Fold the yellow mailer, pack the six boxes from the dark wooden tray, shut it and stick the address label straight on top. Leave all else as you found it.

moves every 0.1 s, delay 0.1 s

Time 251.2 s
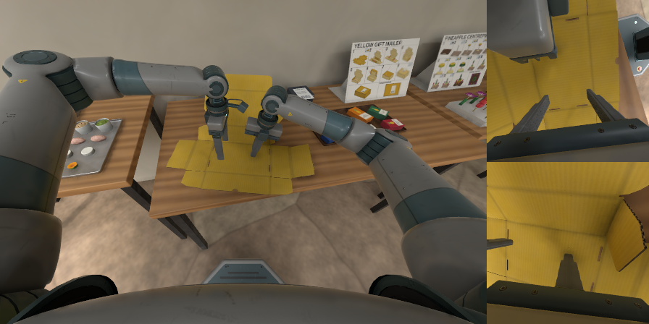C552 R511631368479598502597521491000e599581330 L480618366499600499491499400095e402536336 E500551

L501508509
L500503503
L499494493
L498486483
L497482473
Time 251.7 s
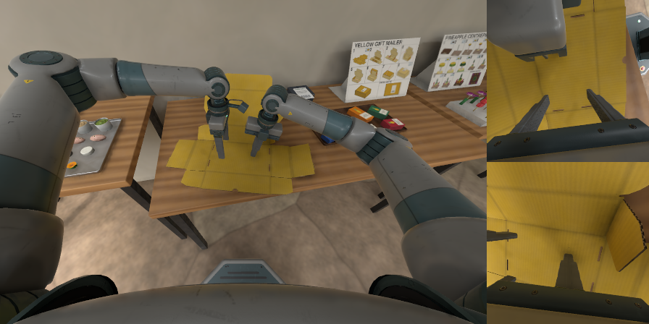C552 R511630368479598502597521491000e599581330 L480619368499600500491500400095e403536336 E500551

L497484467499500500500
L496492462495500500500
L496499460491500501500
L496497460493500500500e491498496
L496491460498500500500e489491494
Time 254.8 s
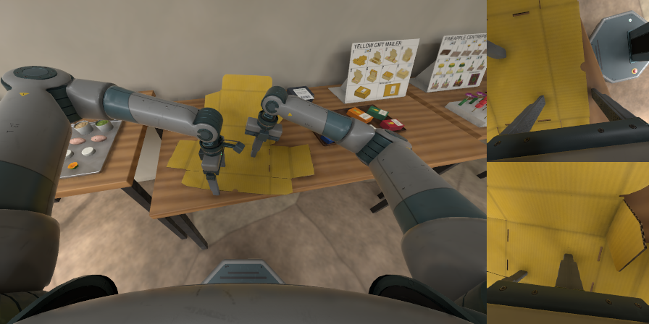C552 R511631369479598503597521491000e599581331 L477632338500600502491502400117e395543334 E500551

L500510502
L500510502498500500496
hold
L500510501498500500496
hold
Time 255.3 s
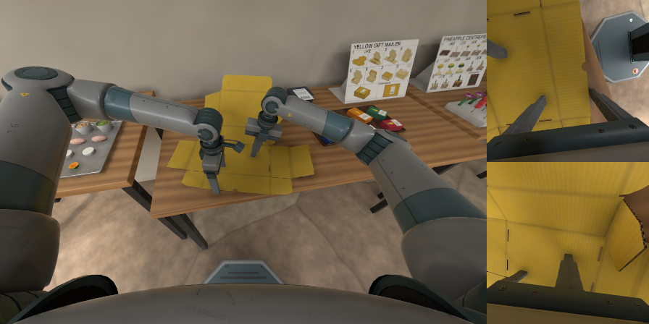C552 R511631369479598503597521491000e599581331 L477632339500600502491502400110e395543334 E500551

L500510500498500500496
hold
L500507499492500501496
L500503499486500501500
L500500500481500502500
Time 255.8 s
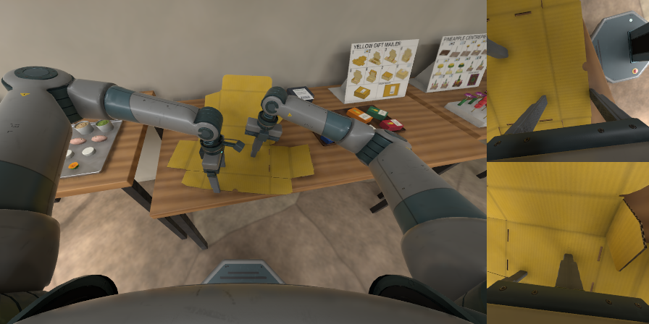C552 R511631369479598503597521491000e599581331 L477631339500600501491501400107e395543335 E500551

L500498501478500502500
L500498502476500502500
L500497503476500502500
L500498504476500502496
L500498505477500502500
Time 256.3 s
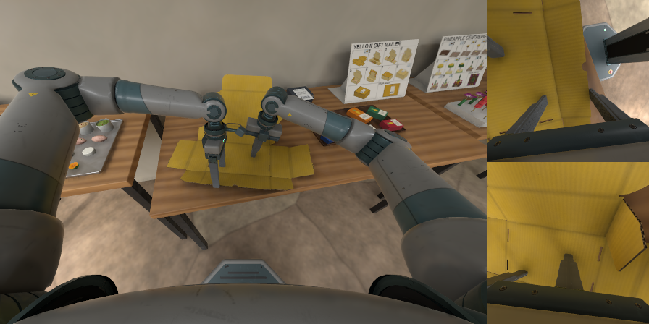C552 R511631369479598503597521491000e599581331 L477627340497596472491472404104e400544336 E500551

L500498506477500502496
L500499507477500502500
L501500508478500502496
L501498507481500502500
Re500504500 L500488500496500501496e504493501
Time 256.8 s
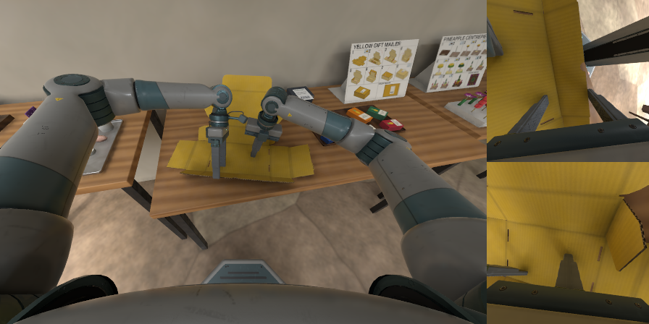C552 R511631369479598503597521491000e599581331 L477623343495584446492446416098e408549339 E500551

L499476492514500499500e481470493
L498471485528500498500e466454486
L498472481534500497500
L498485479536500496500
L498497480536500496500
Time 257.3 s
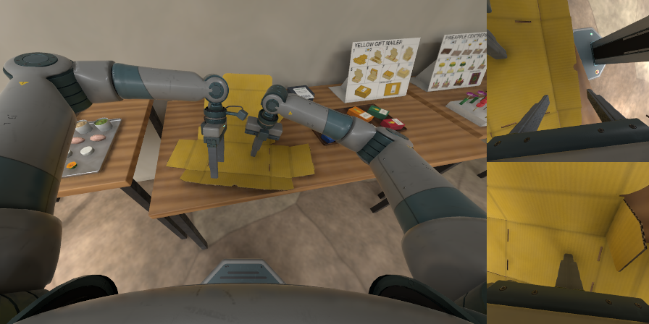C552 R511630368479598502597521491000e599580331 L477615338496595470491470405095e401537336 E500551

L498507481537500495500
L499514483536500495500
L500522489534501495500
L502528497530501496500
L504523511521501496500
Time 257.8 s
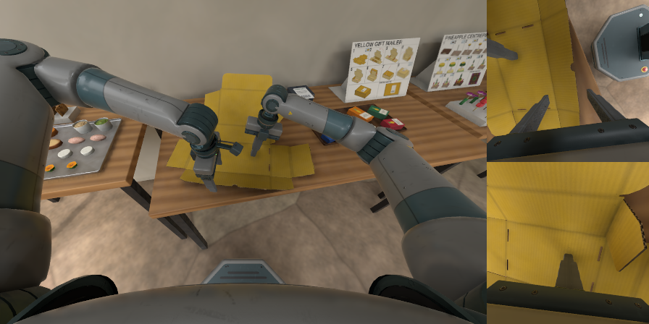C552 R511630369479598502597521491000e600580331 L476620332500598520491520402095e395531332 E500551

L505513523e504512502
L504500525505500499500
L502492521
L502485516
L501481515
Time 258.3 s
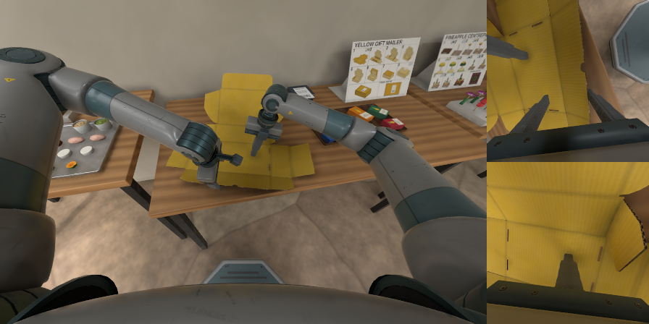C552 R511630368479598502597521491000e599580331 L477622339503594533491534406096e396534334 E500551

L501479518498500500500
L501479521495500500500
L502481524491500501500
L503484526488499501500
L504488529484499501500
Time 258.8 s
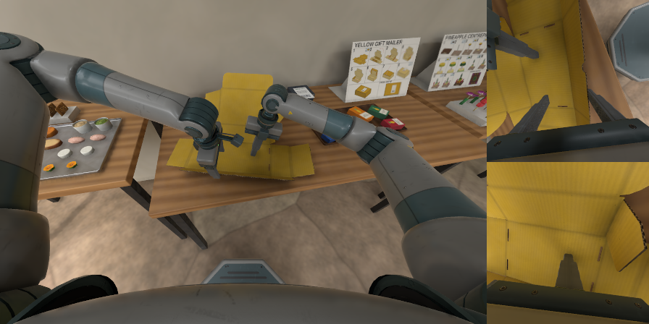C552 R511629369479598503597521490000e600580331 L478615346502596527490527404096e395528332 E500551

L504493531482499501500
L504498532482500501500
L505502532484500501500e518509510
L504506532489500500500e517508509
L504508531e515509508
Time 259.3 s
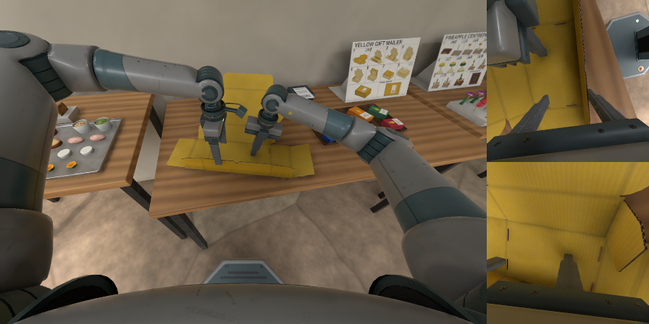C552 R511630369479598503597521490000e600580331 L479614359499600501490501400096e400529334 E500551

L503511528
L503514525
L502515520
L501514516
L501510510
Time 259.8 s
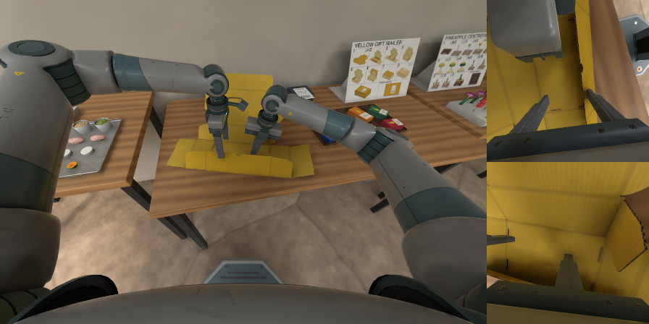C552 R511630369479598503597521491000e600580331 L480618368500600499490499400096e403532336 E500551

L500505504
L500495494
L499488484
L498484474
L497484467500500500500e490487494
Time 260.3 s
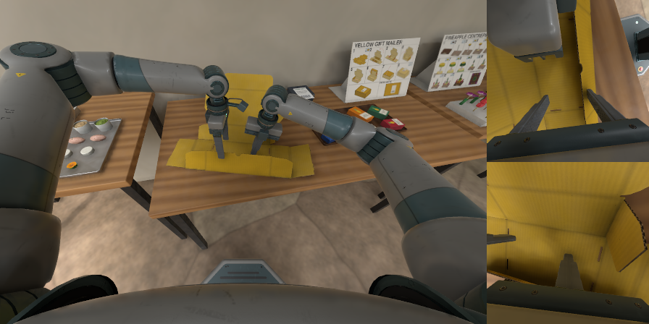C552 R511630368479598503597521491000e600580330 L480617366500600499490499400095e403533336 E500551

L496492462496500501500e493493496
L496498460492500501500e494497497
L496497459494500501500
L496491459499500500500
L496484459503500500500
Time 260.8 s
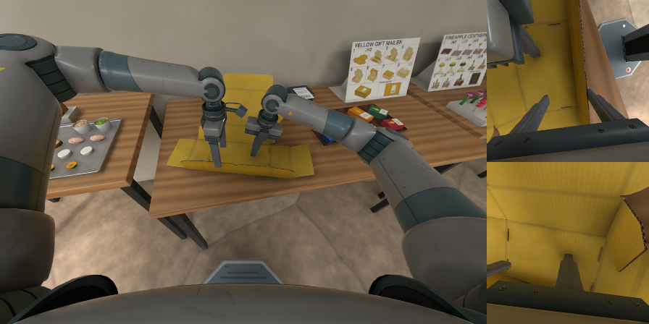C552 R511630368479598503597521491000e600580330 L478615352499600494491494401095e399529334 E500551

L497482462505500499500
L497486473504500499500
hold
hold
hold
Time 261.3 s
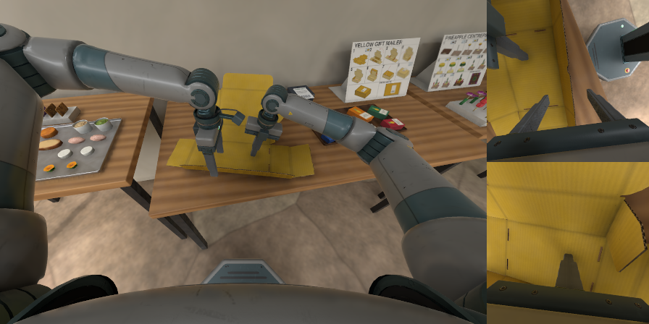C552 R511630369479598503597521491000e600580331 L477609341500600500491500400095e395525331 E500551

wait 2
L480509506
L461518514501501498500e463515483
L449521518503500489500e433524464
L448518519506499479500
L453513517507498472500
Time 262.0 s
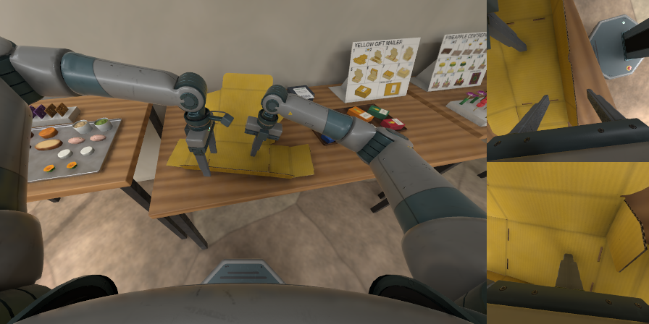C552 R510630368479598503597521491000e599580330 L468613344503600500490501400095e385528326 E500551

L457510516508497468500
L460508516509496466500
L463507517509496467500
L474501526506497476500
L488496534502499487500
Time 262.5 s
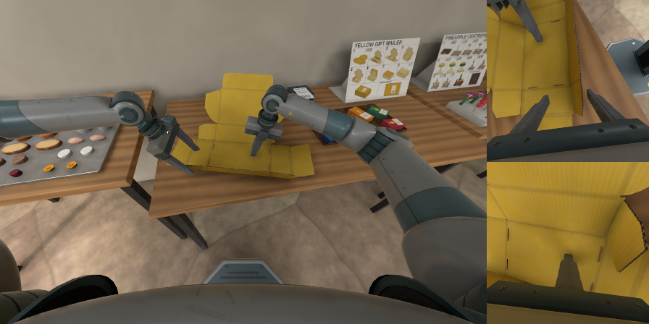C552 R511630369479598503597521491000e600580331 L452618350544589510497513401095e352544297 E500551

L502494537498501495500e512501519
L510496535495503500500
L516498531494504503500
L521498529494504506500
L526498523494504511500
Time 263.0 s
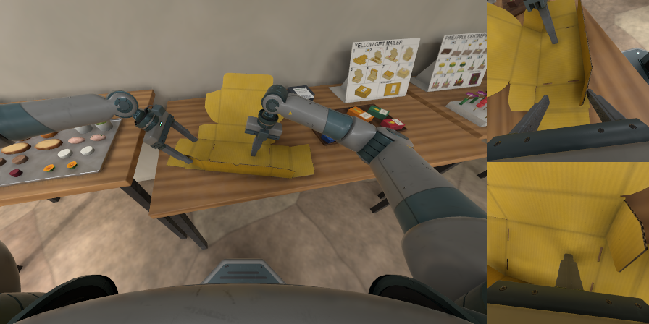C552 R511630369479598503597521491000e600580331 L450617363553584507496511401095e354547300 E500551

L528496516495503517500
L531495507496503521500
L533494500496502523500e557468547
L533496492498501524500
L532497486500500523500
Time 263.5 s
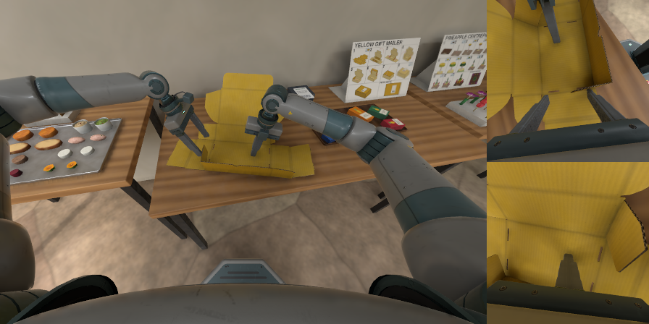C552 R511630369479598503597521491000e600580331 L461616369535594498490502401095e372540318 E500551

L530500479502500520500
L528503475502500517500
L523507474501500511500
L518510476
L512510479
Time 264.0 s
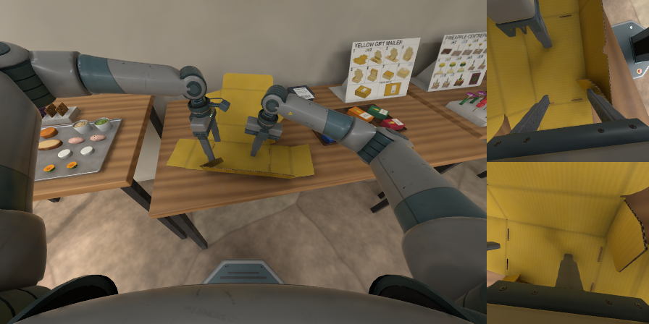C552 R511630369479598503597521491000e599580330 L473617361508600499489500401095e392530331 E500551

L508508483
L505505489
L501502496
L495494509e500496499
L489486523500500499500
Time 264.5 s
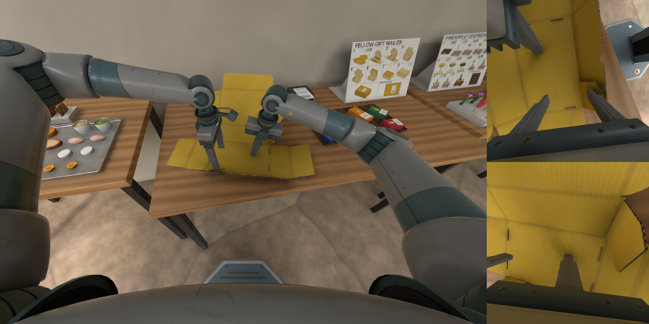C552 R511630369479598503597521491000e600580330 L476620356507600499489500401095e393531331 E500551

L483482533500500494500
L482481537499500488460
L493481540499500488460
L509483540499500492460
L525500526500500496460e524507514
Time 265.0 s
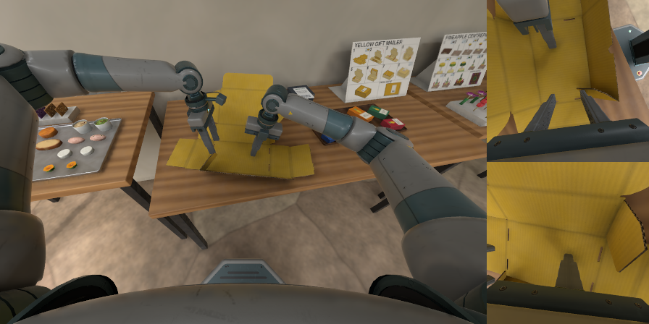C552 R511630369479598503597521491000e600580331 L471613369517598498489499401055e389532329 E500551

L534521509500500498460e528511516
L534540495501500498481
R500507497 L528549491
R500497497 L519545492
R500486497 L510535495
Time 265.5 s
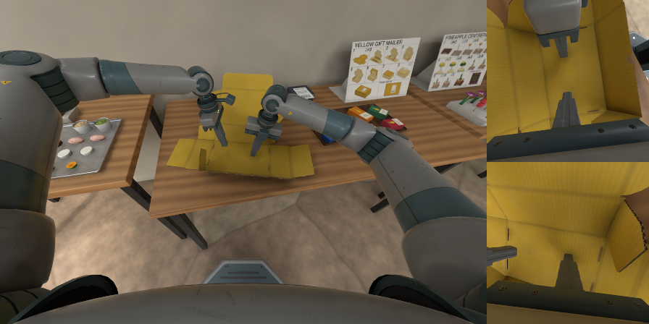C552 R511630368479598503597521491000e599580330 L482621372520598497489499401000e396537333 E500551

R500477497 L504521497
R501470496
R508462489 L501506498
R517457479
R524452470
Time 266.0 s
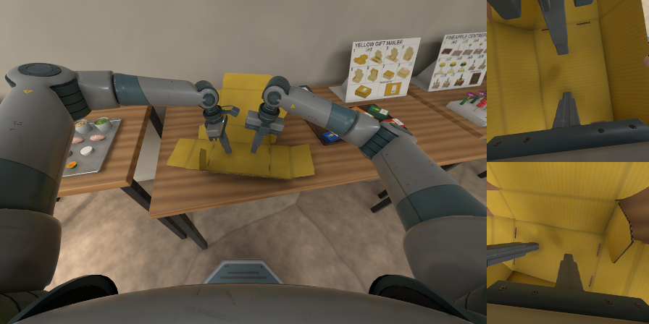C552 R511622367479598502597521491000e600576331 L484629372520598498489501401000e398541334 E500551

R528453463500500501500
R532463458500500504500
R536475453501501507500
R539488449501501510500
R541496447502501511500
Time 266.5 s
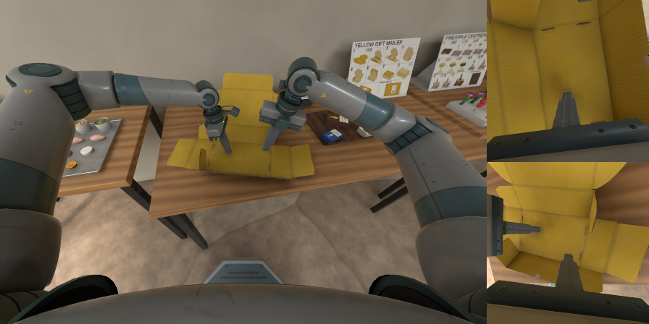C552 R522606353476597504597524491000e614569326 L484629372520598498489501401000e398541335 E500551

R541501446502501512500
R540503446502501512500
R540503445501501513500
R538503448501501512500
R528502462501500509500
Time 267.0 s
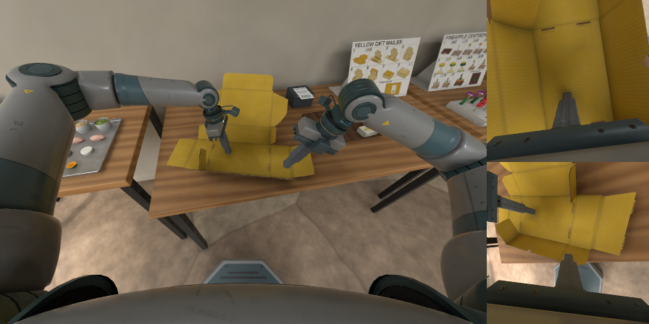C552 R539605331459591508590542490000e645572297 L484629372520598498489500401000e398541335 E500551

R516501477
hold
hold
hold
hold
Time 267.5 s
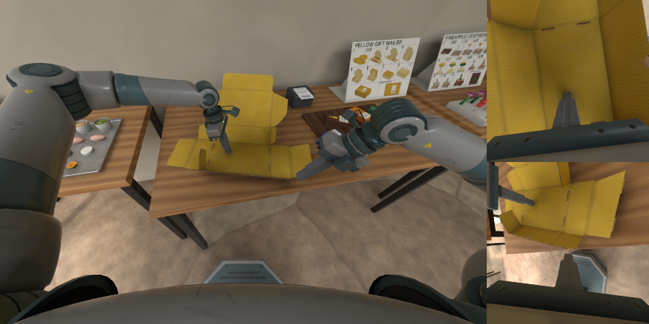C552 R545606323454588509588547491000e651571288 L484629372520598498489500401000e398541335 E500551

R507519499502501503500
R511537498503502506500
R498549499503502506500
R480545503
R475527518
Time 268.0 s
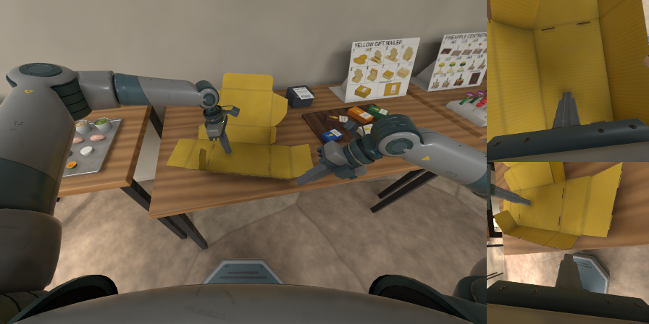C552 R546617323449585511585552490000e654577279 L484629372520598498489501401000e397541335 E500551

R481507534500500501500 L500506498499500499500
R490495545
R493491549499499500500
R491493547498499498500
R487494541497499495500
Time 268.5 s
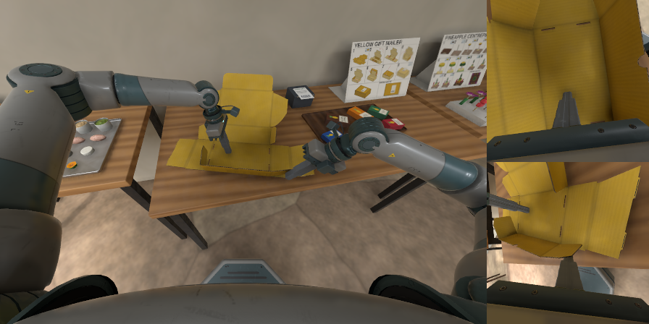C552 R540620337448585511584553491000e645582291 L484629372520598498489500401000e398541335 E500551

R482494533497499490500
R477492524497499484500
R472490515496499480500
R469490507496499478500
R468492501497500477500
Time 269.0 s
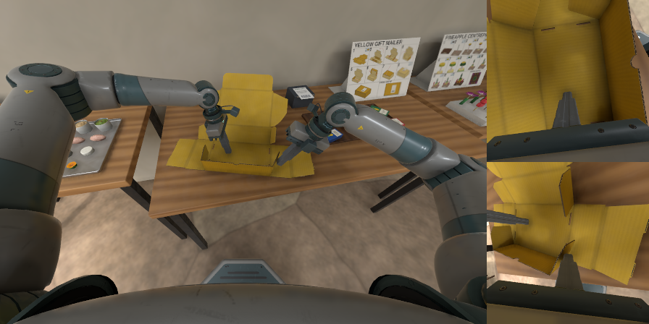C552 R533618348460592505591540490000e632581308 L484629372520598498489500401000e398541335 E500551

R467495494498500478500e436473554
R468499489498500480500e444470545
R470503486499500484500e452467536
R474507484499500489500e465474525
R478510483e475485516
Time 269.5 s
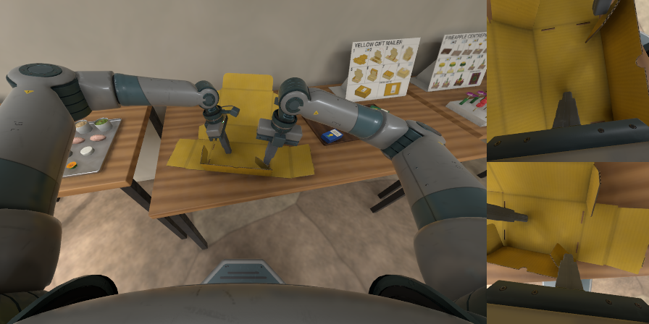C552 R520617345490599501599510489000e606569331 L484629372520598498489500401000e398542335 E500551

R483510484
R488508486
R493505491
R498501496
R507494507
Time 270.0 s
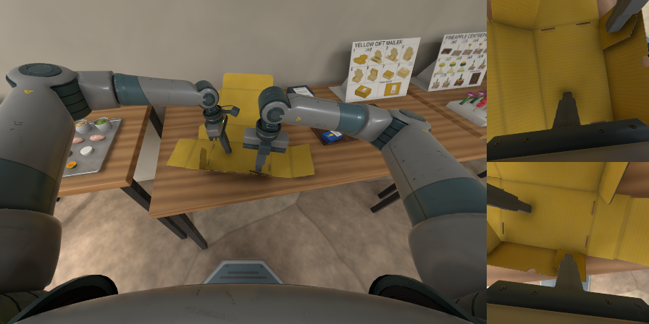C552 R514620340493600501599507489000e601568333 L484629372520598498489500401000e398541335 E500551

R516486517500500501500
R524481524501500507500
R525480528501500512500
R515480536501500512500
R500482544501500508500
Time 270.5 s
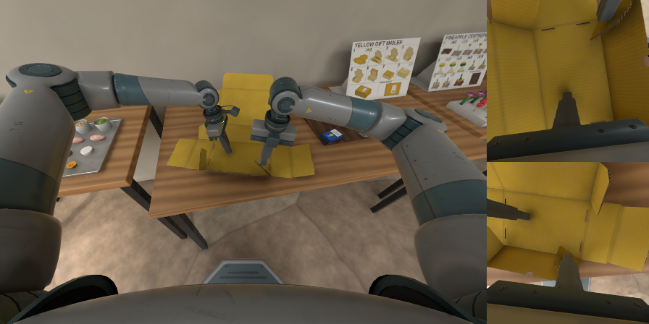C552 R520615346488599501599512489000e609565330 L484629372521598498489500401000e398541335 E500551

R483499545
R472520540501500502500
R469540531
R472549523501500501500 L500504498
R481546515 L500494498
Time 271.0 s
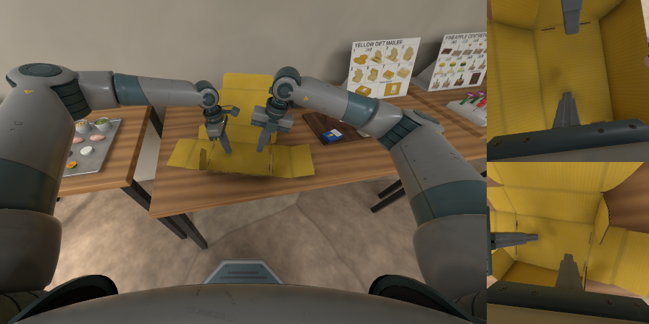C552 R514619363480598501597520489000e603569332 L484629372521598498489500401000e398541335 E500551

R489539507 L500483498
R495524502 L500475498e500485499
L498468500
R500505498 L485461504
L470456511
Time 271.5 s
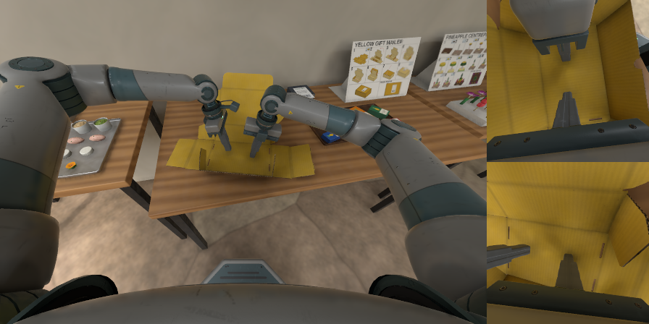C552 R510630366480598502597520490000e601574332 L484622371521598498489500401000e396536333 E500551

L457452519499500499500
L450456525499500497500
L446470532497501493500e471502484
L444485538496501490500e476514488
L444498543495501487500e483521492
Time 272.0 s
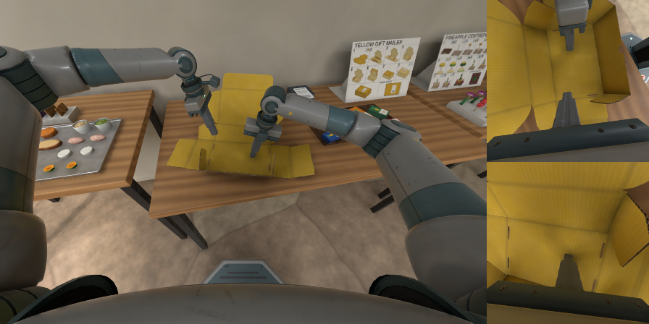C552 R510630366480598503597520490000e601574332 L467606381525597496489499401000e385533327 E500551

L444504545495501486500
L445506545496501486500
L448506543496501486500
L462505532497501490500
L479503518
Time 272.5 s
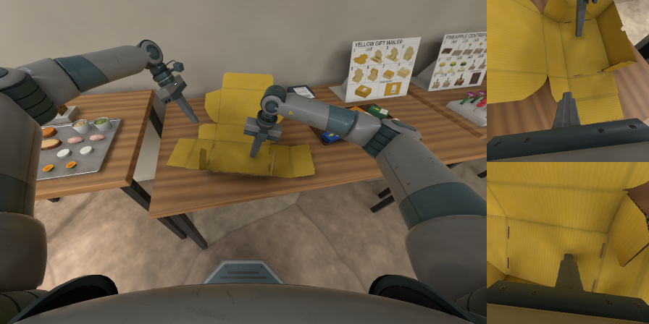C552 R510629366480598502597520490000e601574332 L445607398543590488486494401000e384543327 E500551

L493501507500500498500
L498500501
hold
hold
L500512510499500498500
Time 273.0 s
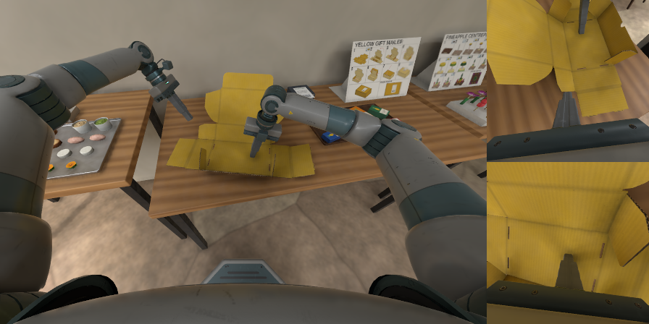C552 R510629366480598503597520489000e601574332 L441608401546588488486493401000e385544328 E500551

L501525520498501496500
L505537526497501495500
L512540525497501495500
L524538515
L533532504e534520512
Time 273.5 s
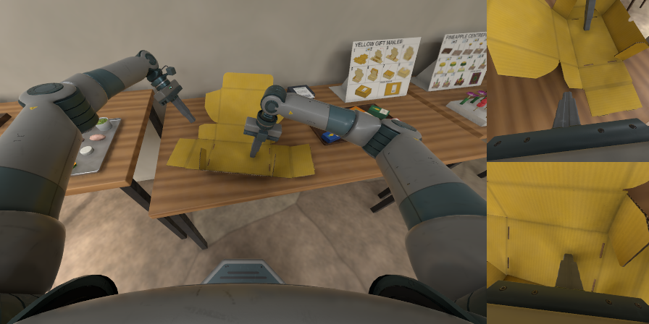C552 R510629366480598502597520489000e601574331 L443619409550585484484491402000e402554336 E500551

L530516490501500500500e498506498
L521500479502499500500
L510488474503498500500
R499505498 L504485471504498499500
L503486466505497499500
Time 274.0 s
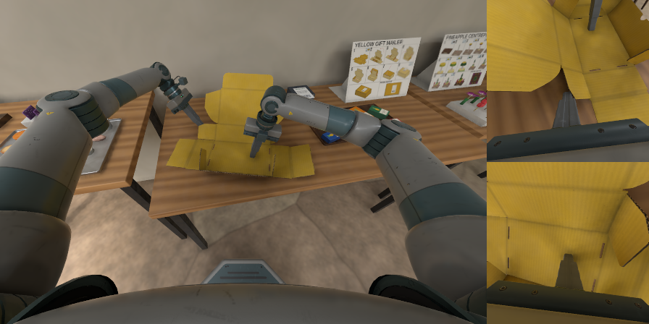C552 R510630366480598502597520489000e601574331 L452624406551585485485492401000e396555333 E500551

L503486460507496499500e446489469
L507487457509495500500e448486467
L512489456510494502500
L519489462511494507500
L525488470512494513500
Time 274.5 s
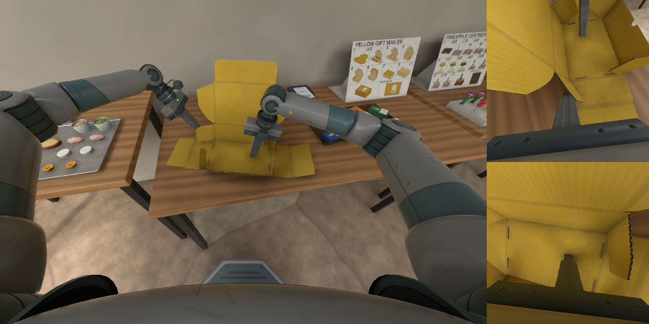C552 R510629366480598502597520490000e601574332 L453618392551586498491502400000e375549321 E500551

L530489481513495517500
L533490490513496519500
L535494498510498520500
L535498505507499521500
L533503510504500520500
